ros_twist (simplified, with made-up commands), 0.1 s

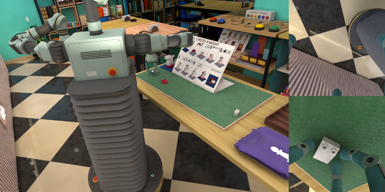R 452 -259 33, 0 0 -100, -85 52 0, 36, tips 0 -51 147, 12 7 147, -12 7 147. L 343 295 252, 0 0 -100, 0 -100 0, 142, tips 0 82 147, 71 -41 147, -71 -41 147. Base. Camera -985 -262 702, 85 5 -52, 0 -100 -10

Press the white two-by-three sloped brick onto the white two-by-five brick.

right_twist: {linear: {x: 0.000, y: 0.000, z: 0.000}, angular: {x: 0.00, y: 0.00, z: 0.00}}
right_gripper: {position: 0.036}
right_thumb: {thumb_x: 0.000, thumb_y: 0.000, thumb_z: 0.000}
right_index: {index_x: 0.000, index_y: 0.000, index_z: 0.000}
right_middle: {middle_x: 0.000, middle_y: 0.000, middle_z: 0.000}
left_twist: {linear: {x: 0.000, y: 0.000, z: 0.000}, angular: {x: 0.00, y: 0.00, z: 0.00}}
left_gripper: {position: 0.142}
left_thumb: {thumb_x: 0.000, thumb_y: 0.000, thumb_z: 0.000}
left_index: {index_x: 0.000, index_y: 0.000, index_z: 0.000}
left_middle: {middle_x: 0.000, middle_y: 0.000, middle_z: 0.000}
cmd_vel: {linear: {x: 0.000, y: 0.000}, angular: {z: 0.00}}
